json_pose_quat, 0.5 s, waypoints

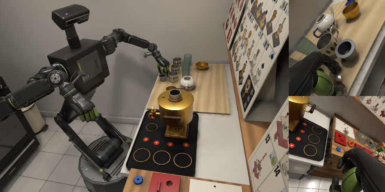R 390 -299 258, 0 0 -100, 100 0 0, 8, tips 17 31 106, 18 64 108, 7 43 74, -10 41 66, -22 39 60. L 261 536 28, 0 0 -100, -98 19 0, 32, tips 15 -24 124, 24 -70 125, 6 -70 125, -10 -40 66, -21 -39 60. Base. Camera 1024 -708 827, -51 65 -56, 83 55 -12
{"right": {"position": [0.390, -0.299, 0.258], "rotation": [0.000, -0.706, -0.708, 0.001], "gripper": 0.008, "thumb": [0.017, 0.031, 0.106], "index": [0.018, 0.064, 0.108], "middle": [0.007, 0.043, 0.074], "ring": [-0.010, 0.041, 0.066], "little": [-0.022, 0.039, 0.060]}, "left": {"position": [0.261, 0.536, 0.028], "rotation": [0.002, 0.638, -0.770, -0.002], "gripper": 0.032, "thumb": [0.015, -0.024, 0.124], "index": [0.024, -0.070, 0.125], "middle": [0.006, -0.070, 0.125], "ring": [-0.010, -0.040, 0.066], "little": [-0.021, -0.039, 0.060]}, "base": [0.000, 0.000, 0.000]}

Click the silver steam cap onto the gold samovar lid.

{"right": {"thumb": [0.017, 0.031, 0.107], "index": [0.018, 0.063, 0.108], "little": [-0.021, 0.039, 0.060]}, "left": {"gripper": 0.018, "thumb": [0.015, -0.029, 0.124], "index": [0.024, -0.063, 0.125], "middle": [0.006, -0.062, 0.125]}}
